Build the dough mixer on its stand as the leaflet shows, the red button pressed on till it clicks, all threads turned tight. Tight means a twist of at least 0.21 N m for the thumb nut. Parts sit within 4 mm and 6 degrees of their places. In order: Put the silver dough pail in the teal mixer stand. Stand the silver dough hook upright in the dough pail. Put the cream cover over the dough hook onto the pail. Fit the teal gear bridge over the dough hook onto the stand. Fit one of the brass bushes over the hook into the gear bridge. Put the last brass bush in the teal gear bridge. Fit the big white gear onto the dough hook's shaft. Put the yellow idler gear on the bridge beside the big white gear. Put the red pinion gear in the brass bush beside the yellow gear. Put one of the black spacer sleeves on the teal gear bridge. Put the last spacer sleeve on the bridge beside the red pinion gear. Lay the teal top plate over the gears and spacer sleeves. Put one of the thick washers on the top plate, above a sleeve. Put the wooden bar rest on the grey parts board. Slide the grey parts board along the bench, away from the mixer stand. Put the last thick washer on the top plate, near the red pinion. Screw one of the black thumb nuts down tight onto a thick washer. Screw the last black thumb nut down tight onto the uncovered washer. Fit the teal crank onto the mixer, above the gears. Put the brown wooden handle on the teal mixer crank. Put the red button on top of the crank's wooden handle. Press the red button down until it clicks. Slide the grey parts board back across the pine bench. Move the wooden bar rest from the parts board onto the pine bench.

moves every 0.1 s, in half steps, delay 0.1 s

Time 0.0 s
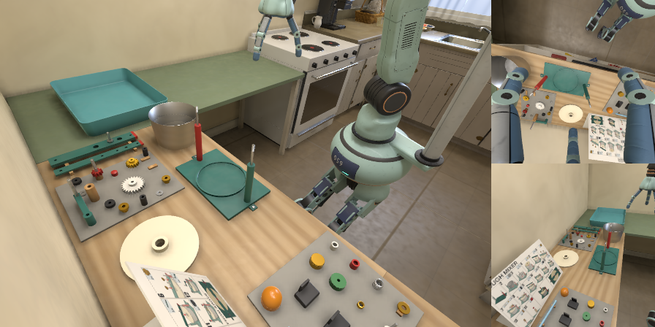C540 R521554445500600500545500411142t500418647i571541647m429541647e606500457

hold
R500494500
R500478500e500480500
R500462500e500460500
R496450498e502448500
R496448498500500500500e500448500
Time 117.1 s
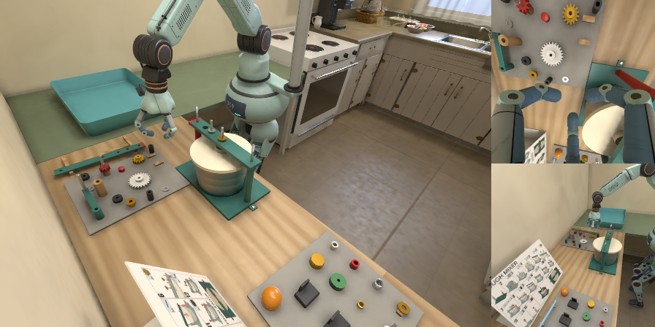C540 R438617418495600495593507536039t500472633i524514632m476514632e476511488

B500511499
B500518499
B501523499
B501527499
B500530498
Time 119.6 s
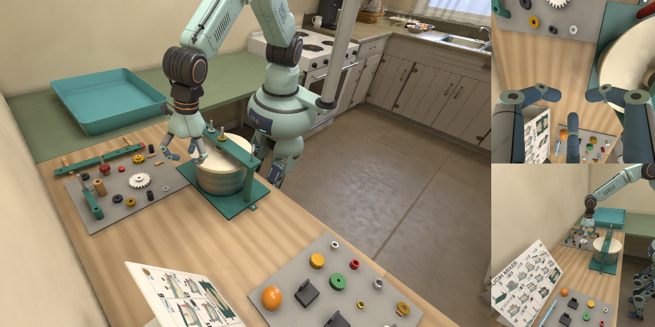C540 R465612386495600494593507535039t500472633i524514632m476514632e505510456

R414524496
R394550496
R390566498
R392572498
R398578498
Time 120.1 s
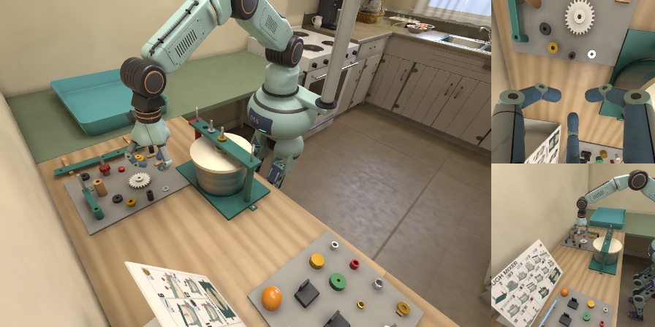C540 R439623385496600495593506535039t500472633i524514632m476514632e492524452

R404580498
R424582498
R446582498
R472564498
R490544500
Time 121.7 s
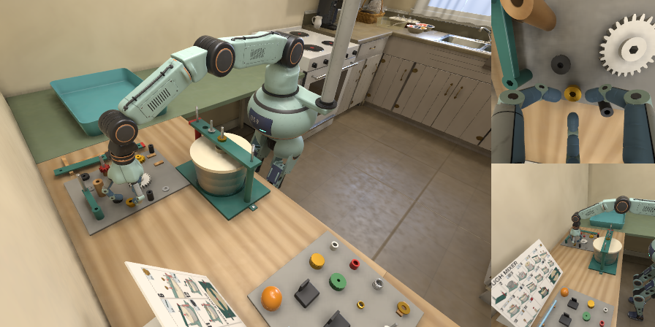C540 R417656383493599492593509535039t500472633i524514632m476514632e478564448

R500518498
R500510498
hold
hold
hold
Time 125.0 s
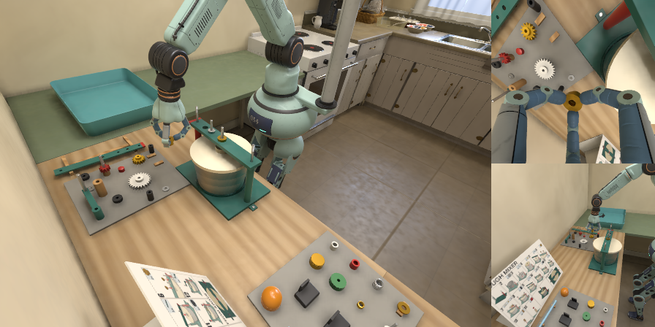C540 R448616413488599499587510451023t500480632i518509632m483509631e500504468

R572448572502558498500
R572456572502566498500
R562484562502560498500
R544522542502548498500
R524542522502532498500
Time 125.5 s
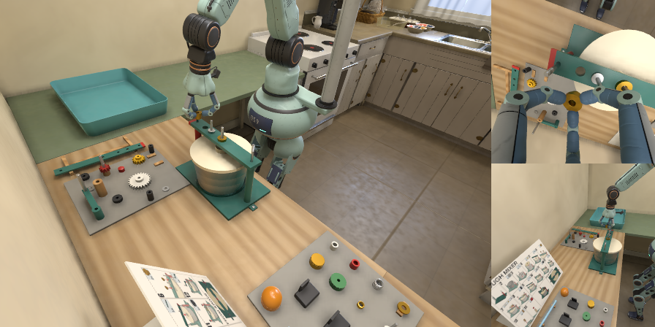C540 R467605433490599505548509413023t500480632i518509632m483509631e514489484

R508542508
R500528502t500508494i487495492m512493492
R500512502t500506496i489497494m509494494
hold
hold
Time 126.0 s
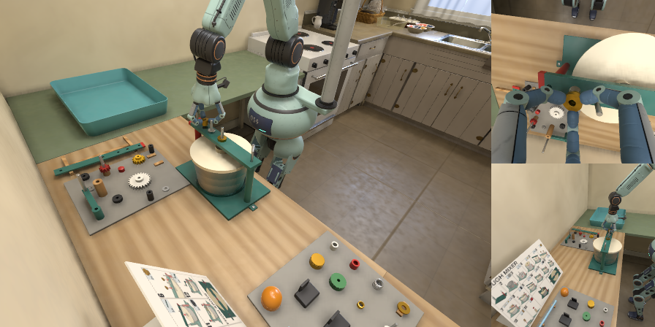C540 R471613436492599508535510407024t500480632i517509632m483509632e513490481

R500500498
hold
hold
hold
R500502500502500502500
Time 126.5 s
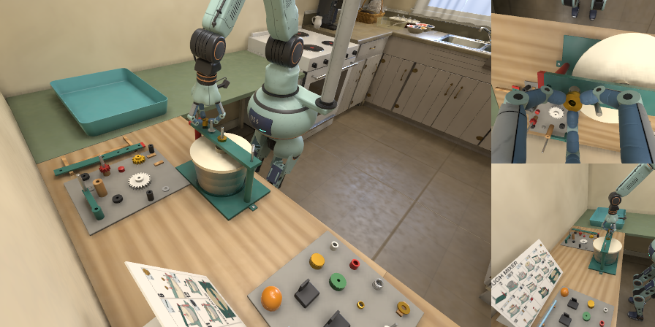C540 R471613436492599507535510407024t500480632i517510632m483509632e513491481

R500506500504500504500
R502510500506500506500
R502512500508500506500
R500510500506500504500
R500508500
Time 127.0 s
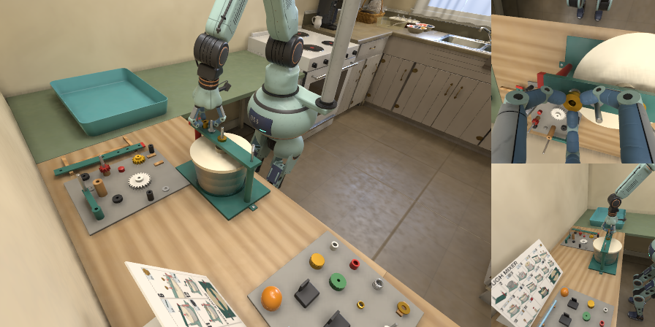C540 R471616436488598512535516408024t500480632i517510632m483509632e512492479

R500508500
R500510500
R500498500t500508495i487495493m512494492
hold
Ri488495493
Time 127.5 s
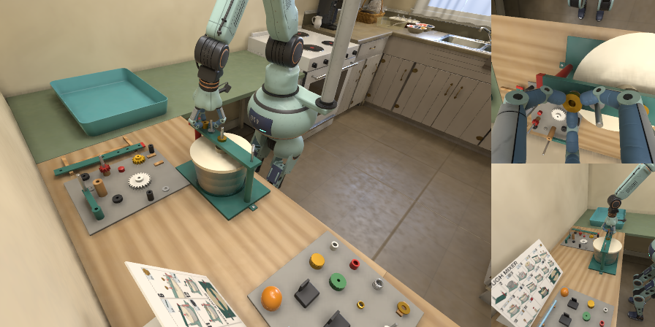C540 R471616436487598513535517408023t500480632i517510631m483508631e512492478

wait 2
R500500500
Rt500506496i490496495m510496495
R502500500
hold
R500500500
hold
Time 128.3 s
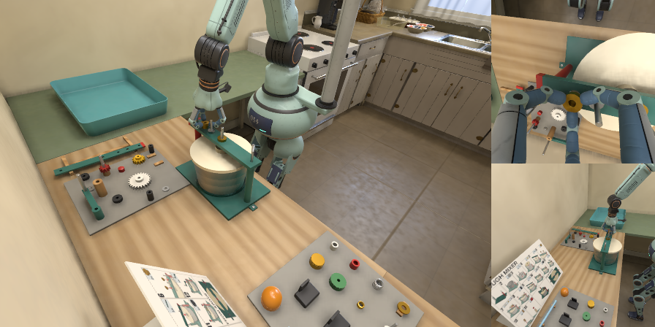C540 R471616436487598513535517408024t500480632i517510632m483508632e512492478

R498502500
hold
R500500498
R502500498
Rm511497494
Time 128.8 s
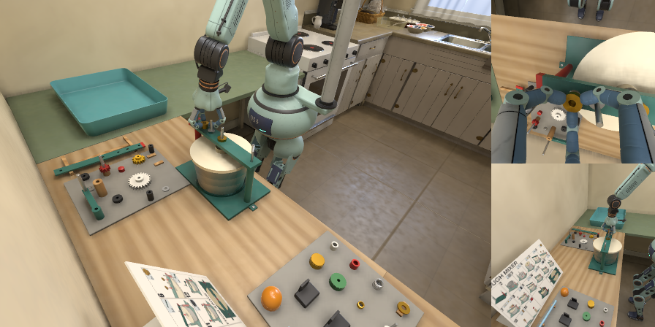C540 R471616436487598513535517408024t500480632i517510632m483508632e512492478

R504502500t500507496i490495494m512496493
Rt500506496m511497494
R502500502t500507496i489494493m512496493
Rt500509495i487493492m514495492
R500500502t500508495i488494492m513496492
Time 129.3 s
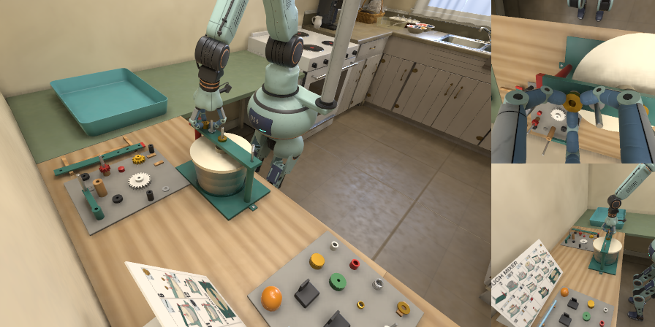C540 R471617436487598513535517408023t500480632i517510632m483509631e512492478

R498500502t500506496i490495494m511497494
hold
R498500500
hold
R500502498
hold
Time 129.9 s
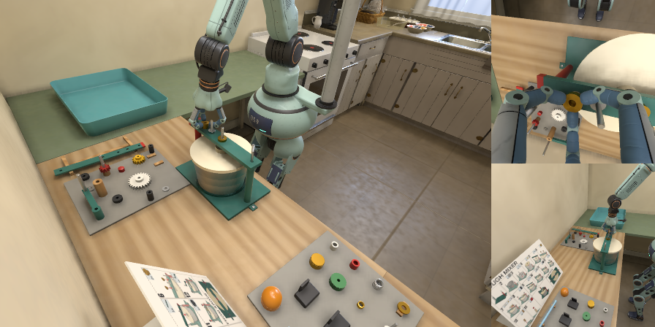C540 R471617437487598513535516408023t500480632i517510632m483509631e512492478

Rt500507496
Rt500508495i488494492m513495492
Rt500509494i486493491m514495491
Rt500510494m515494490
R498500498502506502500
R498500496502518502500
R500500498500526500500t500507496i489495494m511496494
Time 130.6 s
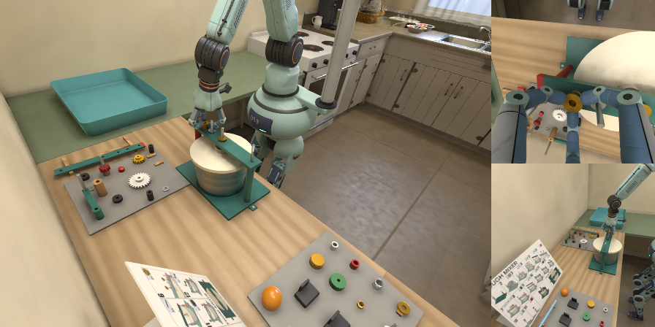C540 R471617436487598514531517407023t500480632i517510632m483509631e512492477

R500502500500528500500t500506496i490495494m511497494
R498502500500524500500
R498506500i489495493
R500508500t500508495i487494492m513495492
R500500500500500500500t500509495i486493491m514494492
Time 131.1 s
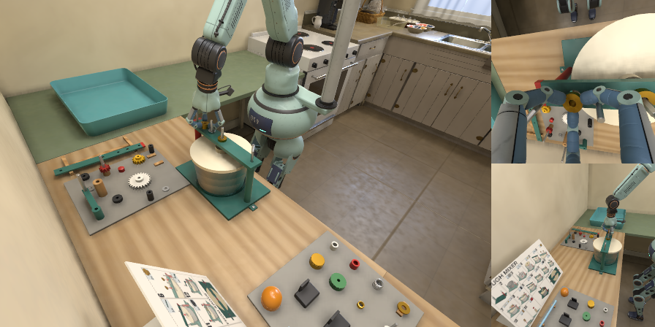C540 R471617436490598516513517402023t500480631i517510631m484509631e511493476

Rm514494492
Rm514494491
hold
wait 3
R500500500500492498500t500506496i490495494m510497494
R500500502500478498500
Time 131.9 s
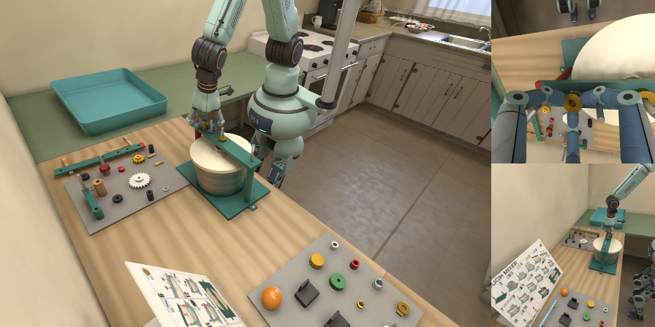C540 R471617436490598516514517403023t500480632i517510631m484509631e511493476

R500502502500478500500
R502506500500490500500
R500508500
R500510500t500507496i488494493m511496494
R500500498t500509495i486493491m513495493
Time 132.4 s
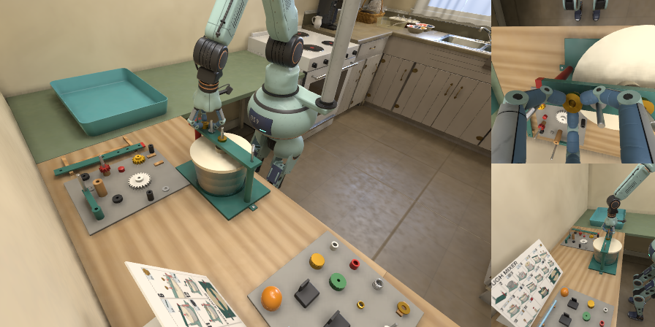C540 R471617436488598515525517405023t500480631i517510631m484509630e511493477

Rm512495495
hold
hold
hold
hold
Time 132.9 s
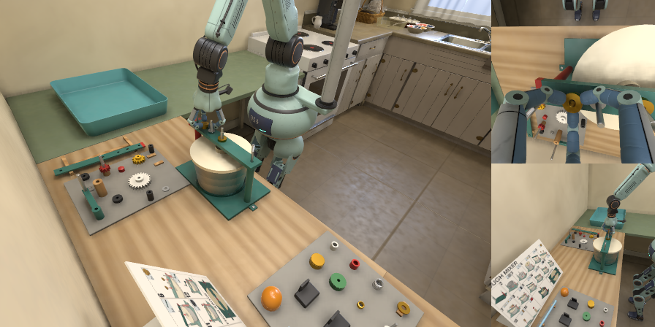C540 R471617436489598515525517405023t500480632i517510631m484509630e511493477

R500500500500496500500t500507496i489495493m509497496
R500500500500482500500t500506496i490495494m508497497
R500500500500472500500
R500504500500482500500t500507496i488494493m510496496
R500508500t500508495i488494492m510496494
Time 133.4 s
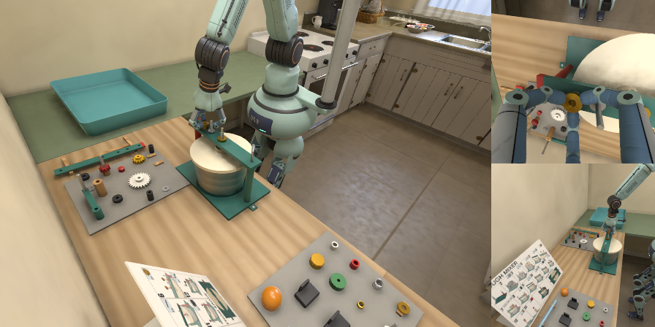C540 R471617436486598513538517409023t500479632i517510632m484509631e512492477

R500510500m510496496
R500500498t500509495i487493491m511496495
hold
R498500498
hold
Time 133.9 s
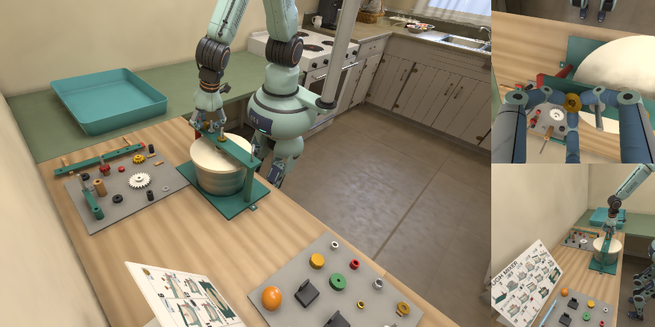C540 R471617436486598513538517409023t500479632i517509631m484509631e512492477

hold
hold
R500500500500506500500t500510494i485492490m513495493
R498500498498518500500
R498500498498530498500t500508495i488494492m510496495
R500500500500534498500t500507495i489494493m509497496
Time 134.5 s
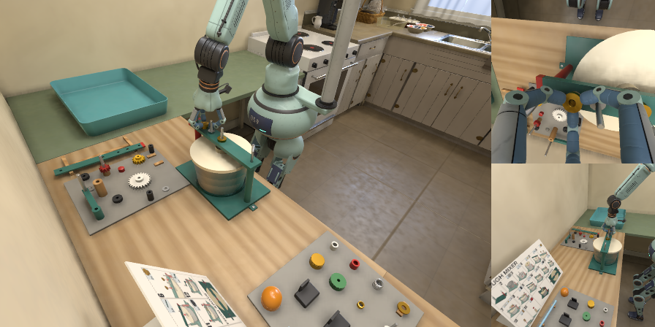C540 R471617436488598513529516406023t500480632i517510631m484509631e512493477

R500502500500528500500t500507496i490495494m508497497
R500506500500516500500m508497496
R500508500i489494493m509497496
R500500500500500500500t500509495i487493492m511496495
Rt500510494i486493491m511496495
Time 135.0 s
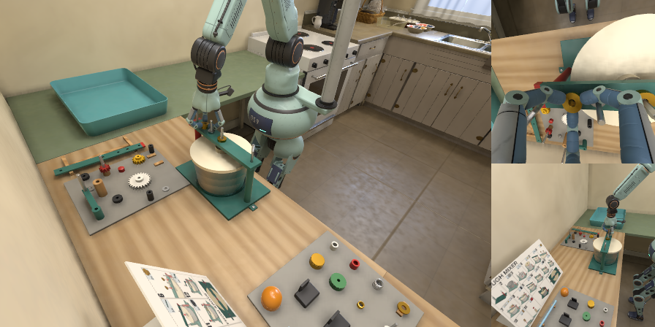C540 R471617436491598515513516402023t500479632i517509631m484509631e511493476

Ri486493490
Rm512495493
Ri486492490
hold
Rt500509494i487493491m511495495
R498504502t500510493i486492490m512495493
R498510502i485492489
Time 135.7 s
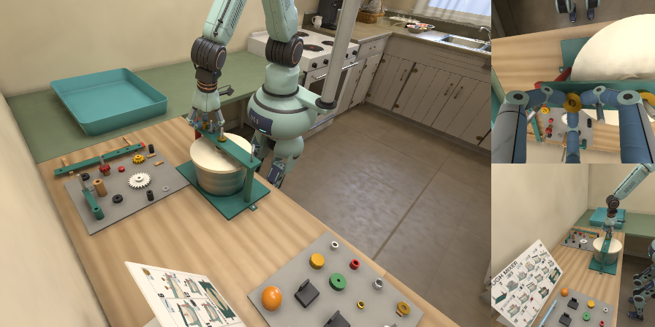C540 R471617436490598515513516402023t500480632i517510632m484509631e511493476

R498512502t500512492i483491488m514494492
R498512500t500514491i481490486m515493492
R498512500t500515489i479489484m516493492
R496512498
R496512498t500516488
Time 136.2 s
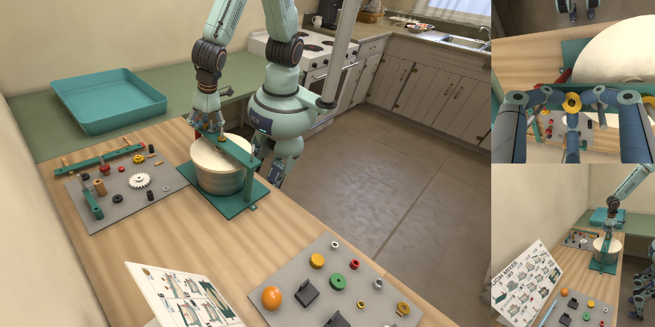C540 R471618437490598515513516402022t500479632i518509631m485507628e511494476

R496512498m515494495
hold
Rt500516489m517491490
hold
hold
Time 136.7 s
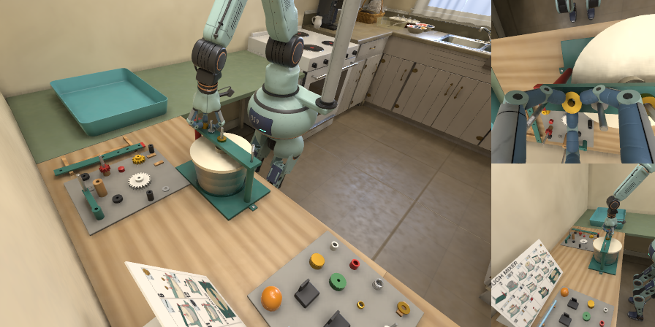C540 R471618437490598515513516402022t500479632i518509631m485507628e510494476

R496514498
R496518498
R496520498
R496520498
R496520498
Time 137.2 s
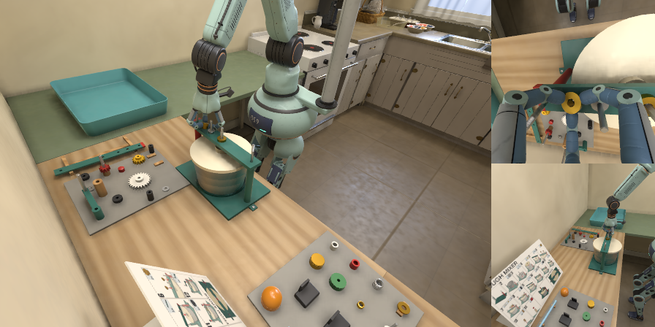C540 R471619437490598515513516402022t500478632i518508630m485507627e510494476

R496522500
hold
hold
R496522498
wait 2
R496518498t500515491i480491488m516493493
R498512498t500514492i482492489m514494494
R498508496t500513493i483493491m513495496
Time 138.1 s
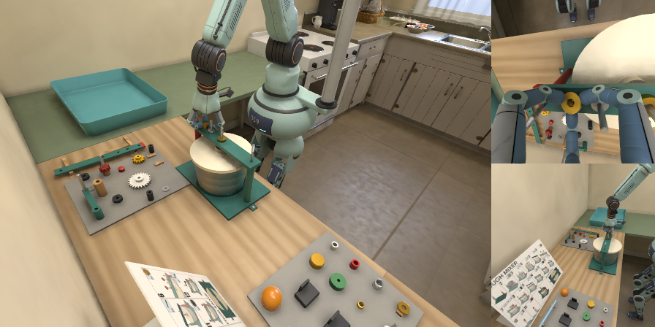C540 R471619437490598515513517402022t500478632i518507630m485506627e510494476

R498504496t500512493i484494491m512495496
Ri485494491m511496496
hold
Rt500511493i485495492
Ri486495492m510496496
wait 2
R498504498t500510494i488496493m508497497
R498500498t500509494i489497494m507498498
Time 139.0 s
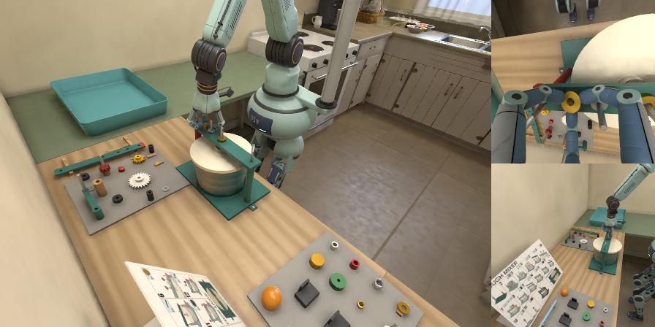C540 R471618437490598515513516402022t500478633i518507631m486506628e510494476

Rt500508495i490497495
Rm506498498
hold
Rt500507496i491497496m506499498
hold
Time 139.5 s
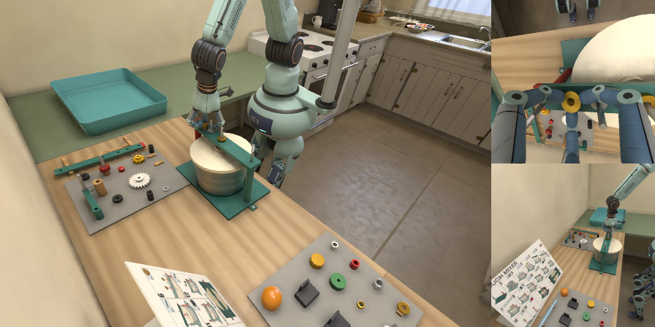C540 R471618437490598515513516402023t500478633i518508631m485506628e510494476

hold
R498502498502494500500
R498502498504482498500
R498502496504474498500i492497496
R498502496506472498500
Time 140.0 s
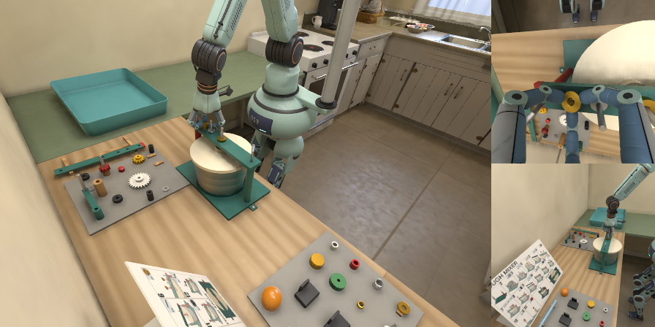C540 R471618437490598516522518404023t500478633i518508631m485507629e510494476

R498502496510472496500
R498502496514476496500
R498502496518478496500
R498502496520478496500
R498502494522480496500
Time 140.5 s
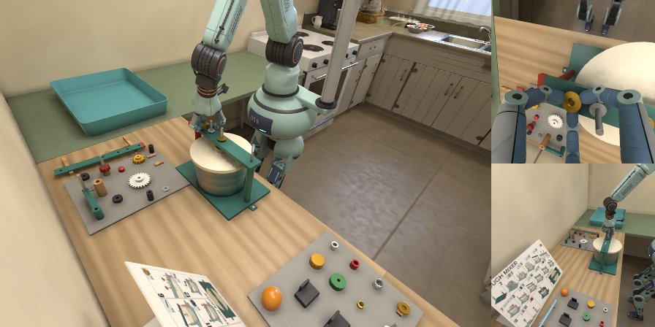C540 R471618437489596526543528414023t500478633i518508631m485507629e510496472

R500500500498502500500t500506496m506497496
hold
hold
hold
hold
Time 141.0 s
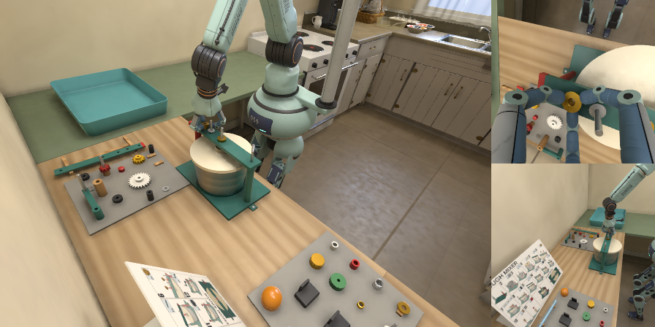C540 R471618437489596527544529415023t500478633i518509631m485507629e510497471

hold
hold
R498500498504496498500
R498500498510494496500
R498500496516492494500t500505497i493496496m507496495
R498500494520490492500
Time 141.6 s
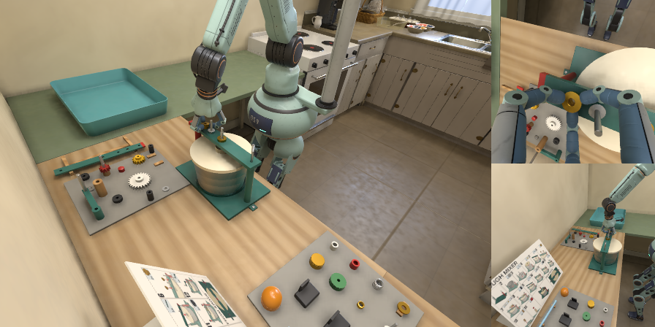C540 R471618437489595530546531417023t500478633i518509631m485507629e509498470

R498500498500500500500
hold
hold
hold
hold
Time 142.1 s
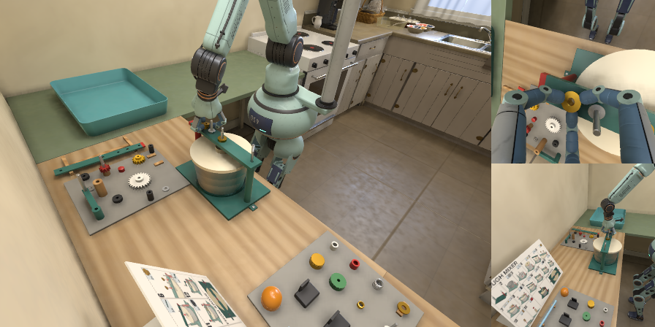C540 R471618437489594533546534418023t500478633i518508631m485507629e509498469

hold
R498500500500500500500
hold
hold
hold
hold
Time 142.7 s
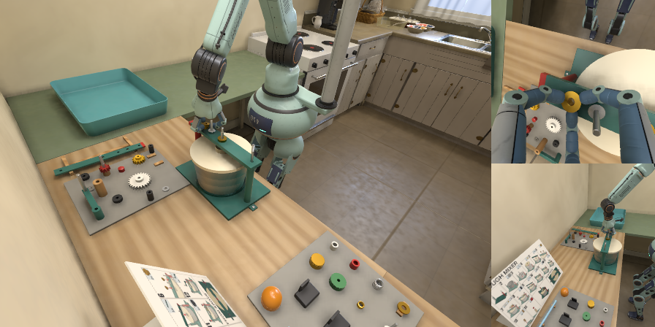C540 R471618437489594533546534418023t500478633i518508631m485507629e509498469

R500500500500500500500
Ri494495497m508498496
hold
hold
R498500502500502498500t500504498i495497497m505498497
R498500502500504496500t500501499i498500499m501499499
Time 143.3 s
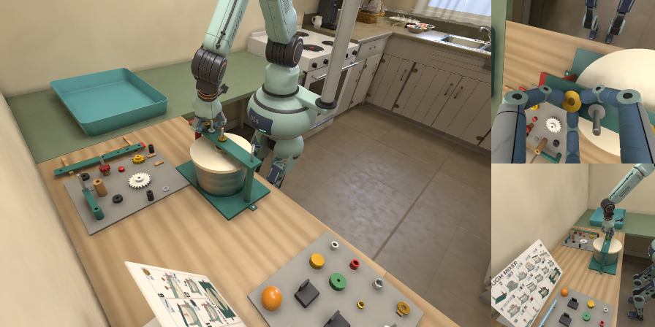C540 R471618437489594533545534418023t500478633i519508632m486507628e509498469

R498500502500506496500t500498500i501501500m498500500
R498498500500508498500t500496500i503502500m496501501
R498498500500508500500t500494500i504503500m495503501
R498498500500506500500t500495500i504504500m494505502
Rt500496499m495504502
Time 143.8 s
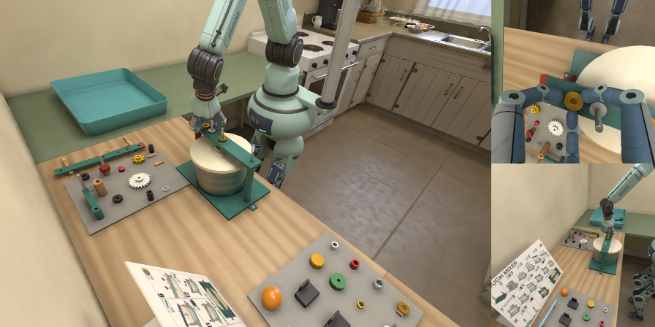C540 R471618437492594533540534415031t500473633i522510632m482509629e508499469

Rt500500499m496503503
Rt500501500m498502502
hold
hold
R502484502t500501500i499500500
R500468502
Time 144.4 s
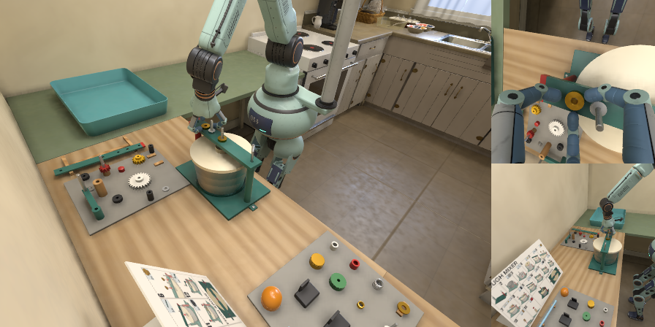C540 R471617437493594533540533415038t500473633i524513632m477513632e508499469

R490452496496502500500
R474448488492504500500
R442472472488508498500
R410506458484510498500
R398530452484508498500
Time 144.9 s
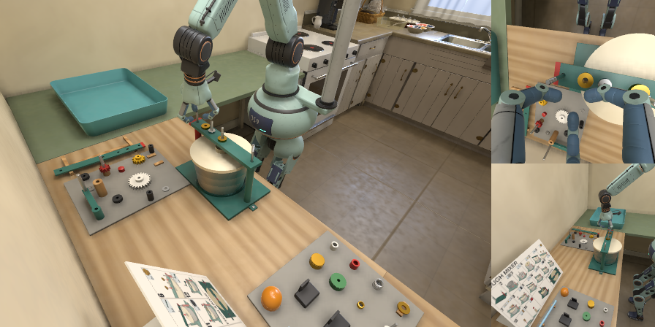C540 R462608433495596527536527411037t500473633i523513632m477513632e508496473

R400540452484508500500
R406546452484508500500
R406552452484508500500
R406558454484508500500
R408562456484508500500
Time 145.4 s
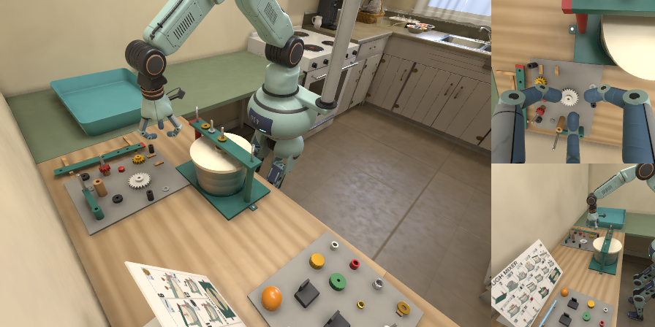C540 R435619419498599513529513405037t500473633i523513632m477513632e491512465

R416568458484508500500
R426578462484508498500
R448584474488506500500
R470582484492504500500
R488564492
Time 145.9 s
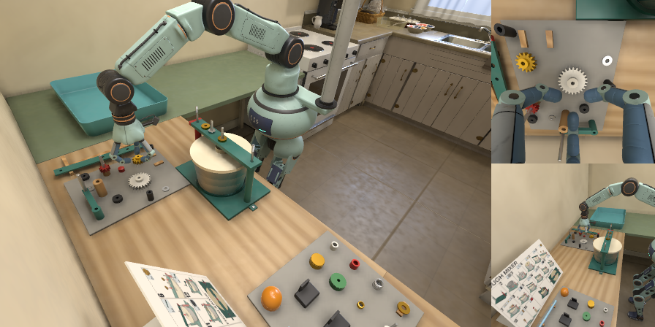C540 R417639410501600502523502403037t500473633i523513632m477513632e476536459

R496544498
R500522498498500502500
hold
hold
hold
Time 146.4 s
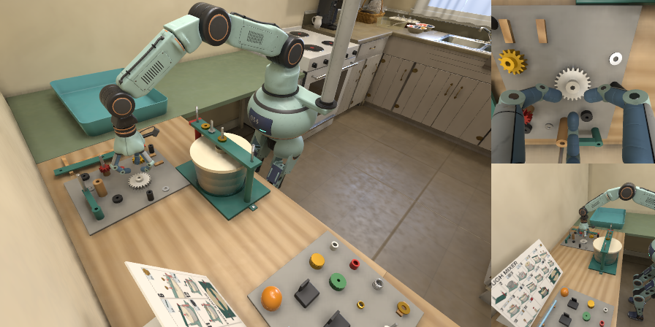C540 R416647409500600500522500403037t500473633i523513632m477513632e474544458

hold
R500510500500486500500
R500524502500470500500
R500540500500470500500
R500548500500476500500
R500544500500486500500
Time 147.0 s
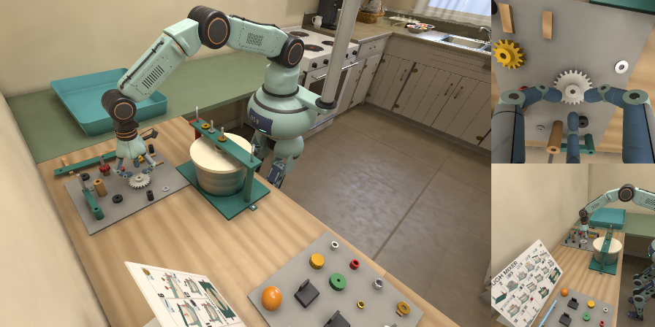C540 R416652409500600500538500407037t500473633i523513632m477513632e473547457

R500532500
R500520500
R500512500
hold
hold
